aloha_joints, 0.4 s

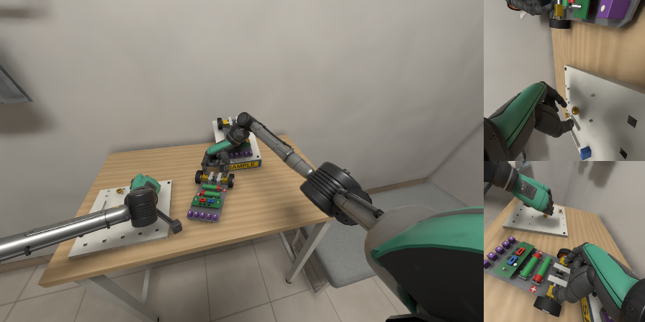R joints 60 25 -36 54 82 -83 -41, 584 -151 902, -29 18 -94, 52 86 0, 36, tips 16 11 124, 14 82 125, 6 43 75, -10 40 66, -21 39 59. L joints 81 32 -102 103 13 -79 38, 564 111 898, 43 63 -65, -83 56 0, 16, tips 15 -25 125, 15 -68 126, 6 -44 74, -10 -40 66, -21 -39 59. Torso joints 280. Base. Head -24 34. Camera 119 -36 1346, 70 -34 -63, -41 -91 4
[1.413, 0.556, -1.774, 1.798, 0.226, -1.370, 0.671, 0.17, 0.015, -0.025, 0.125, 0.015, -0.068, 0.126, 0.006, -0.044, 0.074, -0.010, -0.040, 0.066, -0.021, -0.039, 0.059, 1.047, 0.429, -0.635, 0.947, 1.435, -1.451, -0.716, 0.38, 0.016, 0.011, 0.124, 0.014, 0.082, 0.125, 0.006, 0.043, 0.075, -0.010, 0.040, 0.066, -0.021, 0.039, 0.059, 0.280, 0.000, 0.000, 0.000, -0.419, 0.602]

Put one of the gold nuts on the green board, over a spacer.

[1.380, 0.554, -1.790, 1.772, 0.185, -1.327, 0.683, 0.17, 0.015, -0.025, 0.125, 0.015, -0.068, 0.126, 0.006, -0.044, 0.074, -0.010, -0.040, 0.066, -0.021, -0.039, 0.059, 1.045, 0.429, -0.634, 0.945, 1.436, -1.449, -0.720, 0.37, 0.015, 0.011, 0.124, 0.014, 0.082, 0.125, 0.006, 0.043, 0.075, -0.010, 0.041, 0.066, -0.021, 0.039, 0.059, 0.280, 0.000, 0.000, 0.000, -0.417, 0.601]
